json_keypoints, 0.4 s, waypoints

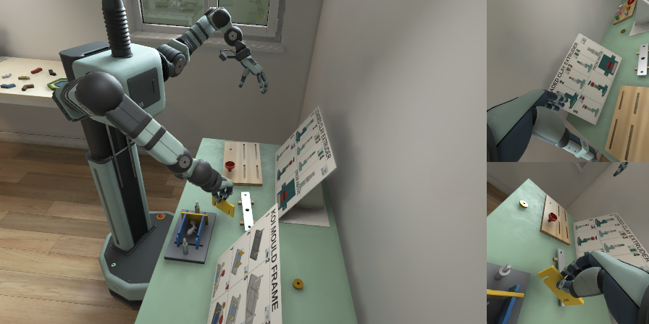R 493 -121 124, 1 1 -100, 19 98 1, 2, tips 13 35 104, 18 50 106, 3 50 105, -9 34 56. L 400 298 330, 0 0 -100, -100 0 0, 81, tips 13 10 103, 18 -89 104, 3 -89 105, -11 -90 102. Base. Camera 826 -723 792, -32 73 -60, 90 43 6
{"right": {"points": [492.3, -122.1, 244.5, 491.0, -132.3, 124.4, 495.3, -110.4, 124.6], "thumb": [12.8, 34.7, 104.4], "index": [18.1, 49.6, 105.8], "middle": [3.0, 49.7, 105.0], "ring": [-8.8, 34.0, 55.5]}, "left": {"points": [400.6, 298.2, 449.9, 350.1, 298.2, 330.0, 450.7, 298.2, 329.8], "thumb": [12.6, 10.3, 103.3], "index": [17.7, -89.0, 104.3], "middle": [3.3, -89.5, 105.3], "ring": [-10.6, -90.1, 102.1]}, "base": [0.0, 0.0, 0.000]}

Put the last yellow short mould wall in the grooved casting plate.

{"right": {"points": [447.5, -249.2, 255.9, 449.9, -257.4, 135.8, 444.6, -238.1, 136.0], "thumb": [12.1, 40.8, 102.3], "index": [17.8, 45.6, 104.6], "middle": [3.2, 46.8, 103.8], "ring": [-8.8, 34.0, 55.6]}, "left": {"points": [400.4, 297.7, 450.1, 349.9, 297.8, 330.2, 450.5, 297.8, 330.0]}, "base": [-0.1, 0.2, 0.000]}
